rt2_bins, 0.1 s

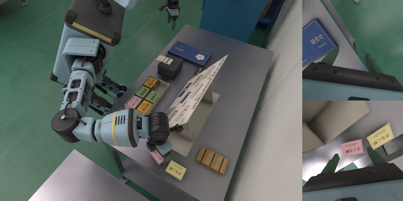R 386 -607 919, 2 -1 -100, 60 -80 2, 86. L 488 261 964, 0 1 -100, -25 97 1, 80. Base. Camera 361 -916 1677, 0 60 -80, 100 0 0

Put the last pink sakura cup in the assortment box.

0 128 128 123 129 128 128 55 128 128 128 128 128 128 69 128 128 128
